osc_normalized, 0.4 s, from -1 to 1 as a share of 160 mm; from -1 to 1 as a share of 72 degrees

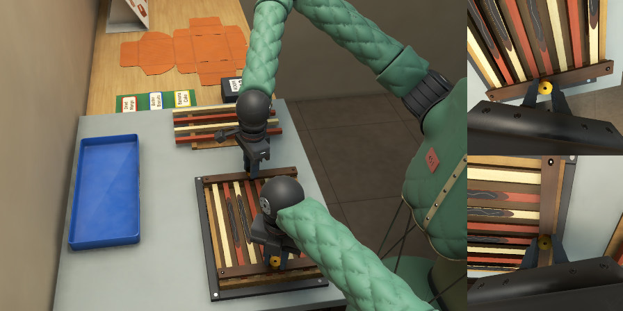R 642 -118 60, 0 0 -100, 27 -96 0, 25. L 650 185 61, 0 0 -100, -87 50 0, 25. Camera 865 814 966, -14 -73 -67, -98 18 0

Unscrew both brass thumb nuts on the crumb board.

[0.000, 0.001, 0.000, 0.001, 0.001, 0.656, 0.73, 0.002, 0.000, 0.001, 0.001, 0.000, 0.654, 0.73]
